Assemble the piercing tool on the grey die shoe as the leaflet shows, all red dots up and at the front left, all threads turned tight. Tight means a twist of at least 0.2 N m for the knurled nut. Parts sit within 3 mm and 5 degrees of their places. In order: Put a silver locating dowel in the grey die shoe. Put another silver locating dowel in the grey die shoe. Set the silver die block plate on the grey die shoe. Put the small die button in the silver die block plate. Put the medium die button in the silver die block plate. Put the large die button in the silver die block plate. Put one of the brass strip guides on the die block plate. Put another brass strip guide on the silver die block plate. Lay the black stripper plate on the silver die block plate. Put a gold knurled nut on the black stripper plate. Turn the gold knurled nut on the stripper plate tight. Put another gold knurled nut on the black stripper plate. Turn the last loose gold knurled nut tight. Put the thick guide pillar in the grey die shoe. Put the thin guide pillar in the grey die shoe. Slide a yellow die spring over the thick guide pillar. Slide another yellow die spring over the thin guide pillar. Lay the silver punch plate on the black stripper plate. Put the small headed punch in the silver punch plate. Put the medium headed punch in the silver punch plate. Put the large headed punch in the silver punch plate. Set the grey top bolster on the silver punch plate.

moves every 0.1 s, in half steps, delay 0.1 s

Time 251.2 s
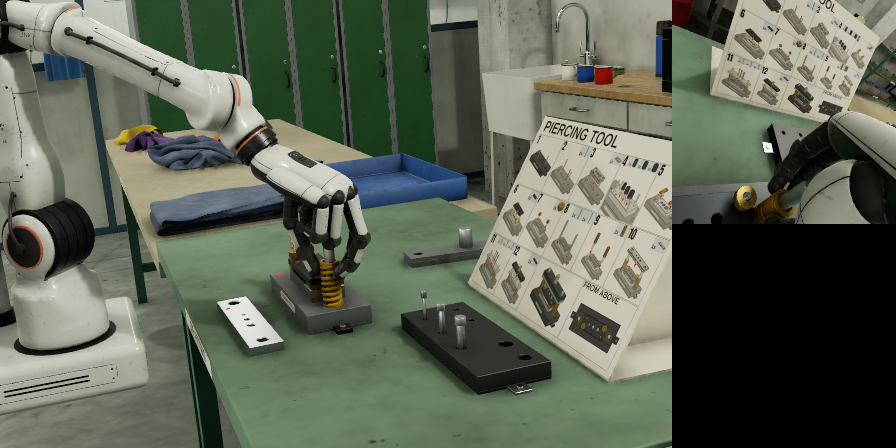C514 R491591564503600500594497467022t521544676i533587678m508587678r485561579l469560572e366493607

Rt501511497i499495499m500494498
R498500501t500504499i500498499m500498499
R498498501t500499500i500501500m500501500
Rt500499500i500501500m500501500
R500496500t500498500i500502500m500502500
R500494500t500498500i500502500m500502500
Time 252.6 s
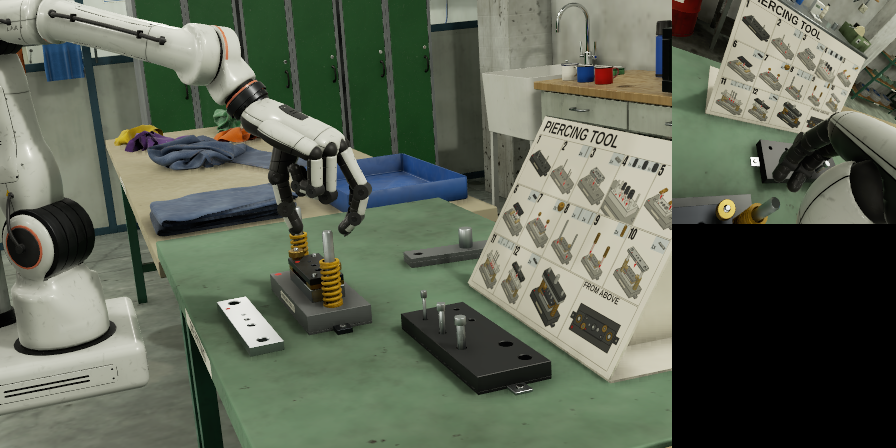C514 R489572564503600500596497472059t521527676i534607678m508607678r486558588l469556581e360494610

R430502504500460504500r500500503
R428540504502458503500r500500503
R432570503502460503500
R441584503502466503500r500499502
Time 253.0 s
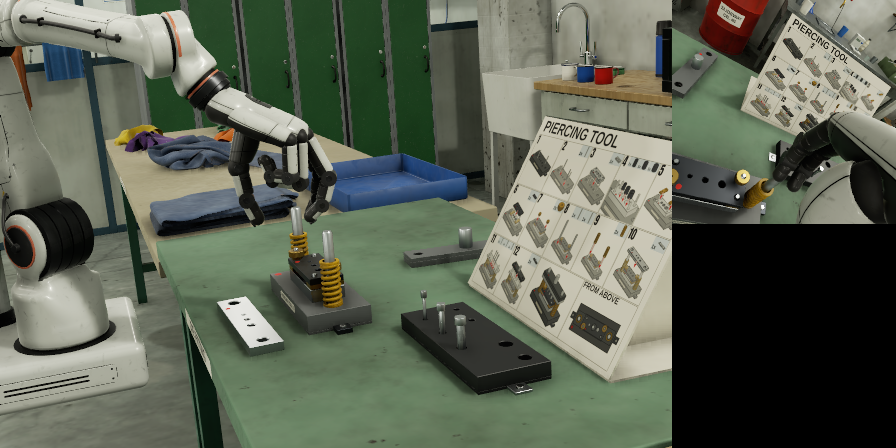C514 R474571565502600499600498501059t521526676i534607678m508607678r486558592l470556584e354496617

R448590503502470503500
R450592502502472503500r500500501
R460586503500478504500
R473574502500484504500
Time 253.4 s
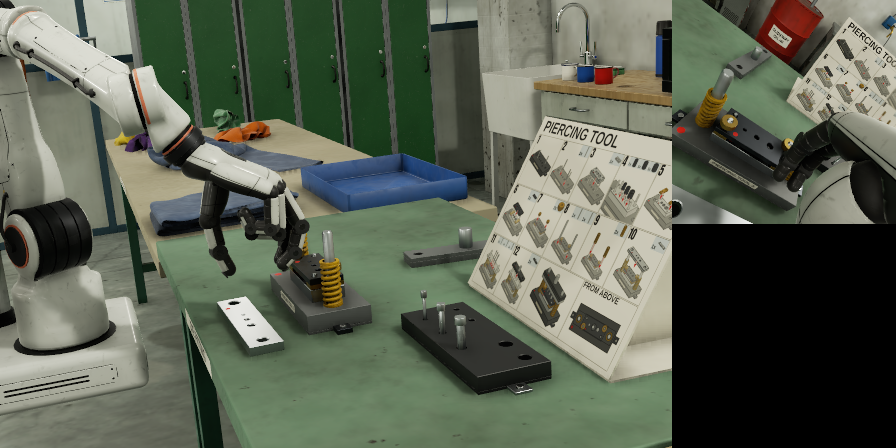C514 R462590565502600500597498526059t522526676i534607678m508607678r486557594l470556584e358495619

R484556500
R493540500501498502500
R498520501
R500506500
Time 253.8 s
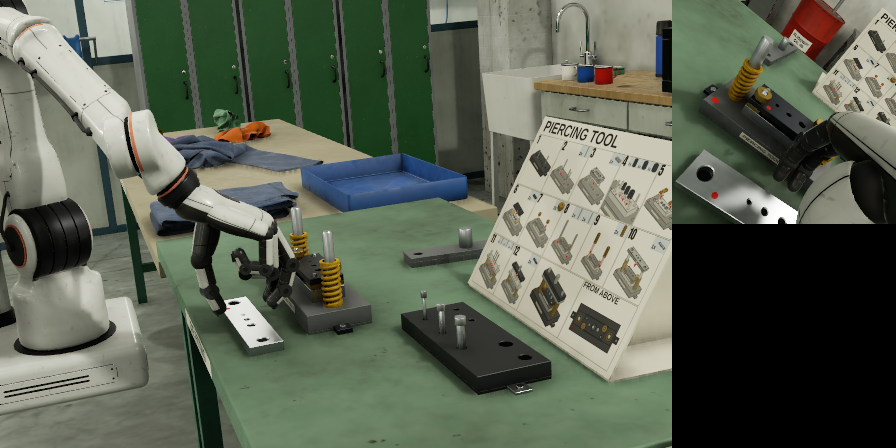C514 R458603565500600501594500533059t522526676i534607678m508607678r486557594l470556585e362494615

R500500500
hold
hold
R500506500499498498500
R500520500
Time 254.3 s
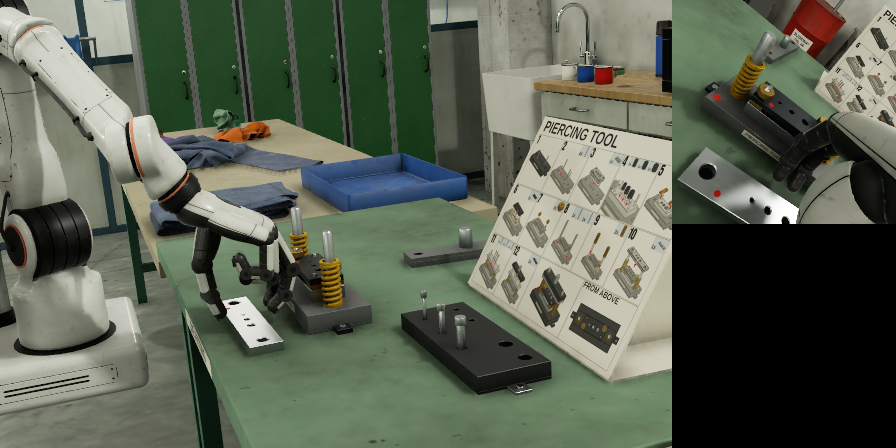C514 R458604566500600500594500533059t522526676i534607678m508607678r486557594l470556585e363494615

R500528500499500498500
R500528500
R500518500
hold
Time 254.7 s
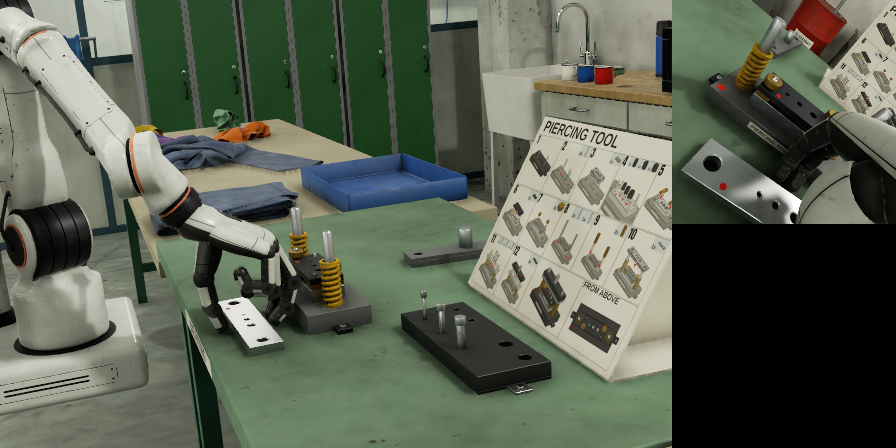C514 R458609565501600500594499533059t522526676i534607678m508607678r486557594l470556585e365494613

hold
Rt500503500i500497500m501496500
Rt500504500i500495500m501495500
Rm500494500
Rt500504500i500495500m500494500
